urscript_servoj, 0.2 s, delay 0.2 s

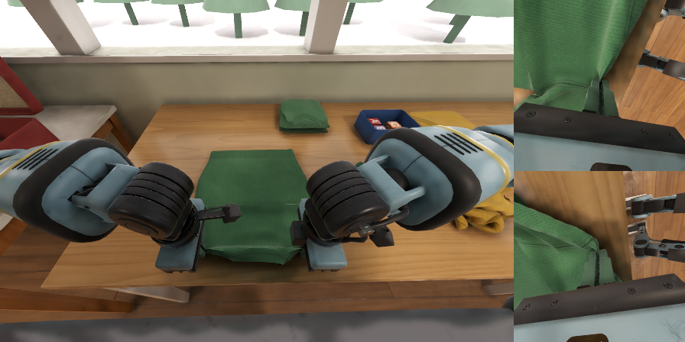R joints 125 34 -96 138 -92 85 14, 324 -110 32, 0 0 -100, -100 1 0, 4. L joints 117 36 -88 138 86 -92 12, 329 118 32, 0 0 -100, -100 1 0, 4. Torso joints 326. Base. Head -1 50. Camera 217 -2 422, 65 -2 -76, -2 -100 0
servoj([2.1734, 0.5976, -1.6757, 2.4094, -1.6102, 1.4886, 0.2506]) # right
rq_move(247) # right
servoj([2.0386, 0.6340, -1.5439, 2.4134, 1.4928, -1.6095, 0.2009]) # left
rq_move(246) # left
set_torso([0.326])
set_base([0.000, 0.000, 0.0000])
set_head([-0.0236, 0.8663])

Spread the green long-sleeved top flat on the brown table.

servoj([2.1758, 0.5944, -1.6747, 2.4233, -1.6110, 1.4912, 0.2683]) # right
rq_move(244) # right
servoj([2.0422, 0.6307, -1.5420, 2.4260, 1.4948, -1.6132, 0.2170]) # left
rq_move(255) # left
set_base([-0.011, 0.000, 0.0000])
